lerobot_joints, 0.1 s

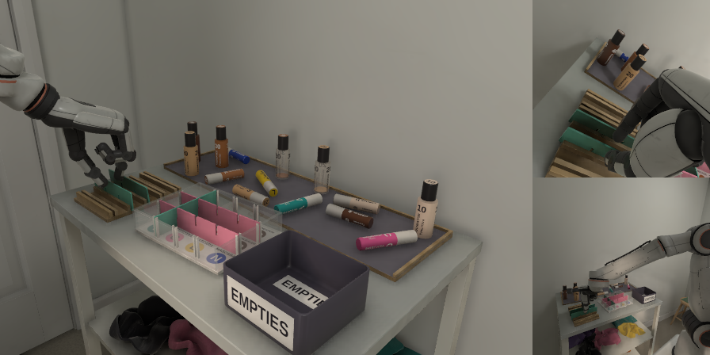R joints -47 5 117 -71 50 81, 535 320 864, 15 0 -99, 98 -15 15, 3, tips 21 49 177, 23 84 178, 9 62 105, -14 58 93, -31 55 85. Torso joints 348. Base. Camera 115 -455 1200, 71 60 -38, 65 -76 1
{"j1.pos": -46.5, "j2.pos": 5.1, "j3.pos": 117.1, "j4.pos": -71.0, "j5.pos": 50.2, "j6.pos": 81.4, "grip.pos": 2, "thumb_x.pos": 21.2, "thumb_y.pos": 48.5, "thumb_z.pos": 176.9, "index_x.pos": 22.7, "index_y.pos": 84.3, "index_z.pos": 178.0, "middle_x.pos": 8.6, "middle_y.pos": 61.6, "middle_z.pos": 104.9, "ring_x.pos": -14.1, "ring_y.pos": 57.6, "ring_z.pos": 93.5, "little_x.pos": -30.6, "little_y.pos": 55.3, "little_z.pos": 84.8, "t1.pos": 347.9, "forward.pos": 0.0, "left.pos": 0.0, "turn_left.pos": 0.0}

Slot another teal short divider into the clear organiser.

{"j1.pos": -46.5, "j2.pos": 5.8, "j3.pos": 118.0, "j4.pos": -72.3, "j5.pos": 49.2, "j6.pos": 83.8, "grip.pos": 2, "thumb_x.pos": 21.3, "thumb_y.pos": 48.5, "thumb_z.pos": 177.0, "index_x.pos": 22.7, "index_y.pos": 84.1, "index_z.pos": 178.5, "middle_x.pos": 8.4, "middle_y.pos": 61.6, "middle_z.pos": 105.0, "ring_x.pos": -14.1, "ring_y.pos": 57.6, "ring_z.pos": 93.2, "little_x.pos": -30.3, "little_y.pos": 55.3, "little_z.pos": 84.8, "t1.pos": 347.9, "forward.pos": 0.0, "left.pos": 0.0, "turn_left.pos": 0.0}
